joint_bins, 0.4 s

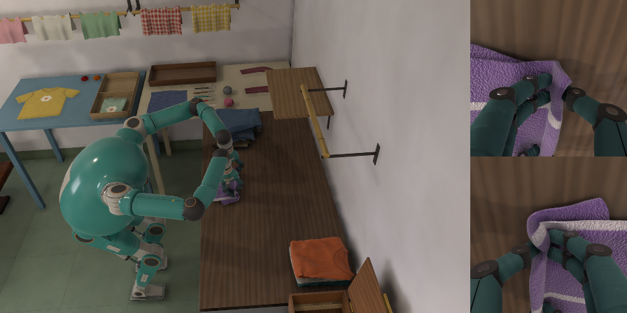R joints 122 53 -73 98 86 -89 -109, 568 -70 814, 19 0 -98, -98 -3 -19, 6, tips 0 -17 144, 12 7 148, -12 5 146. L joints 124 50 -76 93 -92 88 72, 576 58 816, 17 0 -99, 99 1 17, 3, tips 0 17 145, 12 -3 147, -12 -3 146. Torso joints 291. Base. Camera 565 -1330 2170, 1 74 -67, 100 -6 -5

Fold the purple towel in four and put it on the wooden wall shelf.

128 123 128 113 127 129 118 0 128 128 128 128 128 128 128 128 128 128 123 128 113 127 127 117 0 128 128 128 128 128 128 128 128 128 128 128 128 128
